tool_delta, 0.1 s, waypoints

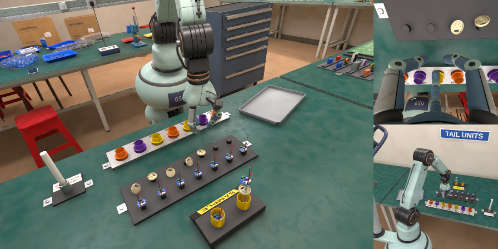R 12 374 523, 0 100 0, -100 0 2, 34, tips 0 -25 146, 22 13 146, -22 12 146. Base. Camera 439, -5 57 82, 100 9 0

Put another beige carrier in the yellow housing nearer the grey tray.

R574505503500501459500t500501500i500500500m500500500 B500499500
